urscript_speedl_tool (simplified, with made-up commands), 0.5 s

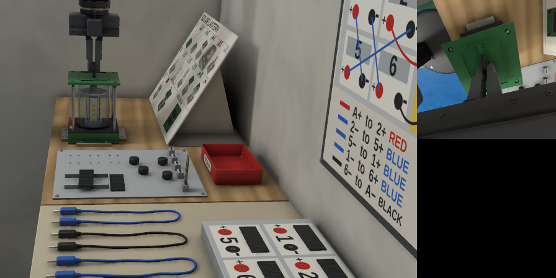R -245 311 1418, 0 100 0, 98 0 19, 5. Base. Camera 1283, 2 31 95, 100 -7 0

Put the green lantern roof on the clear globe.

speedl(in_tool([-0.001, 0.001, 0.019, 0.00, 0.00, 0.00]), a=5)
rq_move(254)
set_base([0.000, 0.000, 0.000])
